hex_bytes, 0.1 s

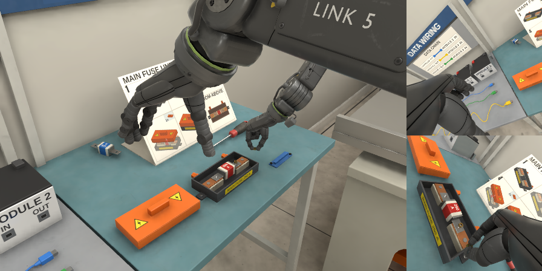R 155 560 864, 0 100 0, -97 0 23, 0, tips 13 32 104, 13 49 105, 6 38 53, -9 35 47, -18 35 43. L -39 223 362, 0 100 0, 89 0 -46, 81, tips 13 10 103, 18 -89 104, 3 -90 105, -11 -90 102, -24 -88 86. Base. Camera 648, 0 51 86, 100 1 0

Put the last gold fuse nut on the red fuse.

8DB8D18277E77FB81EFF4800800800800800800800800800800800800800800800800800800800800800000800800800800800800800800800800800800800800800800800800
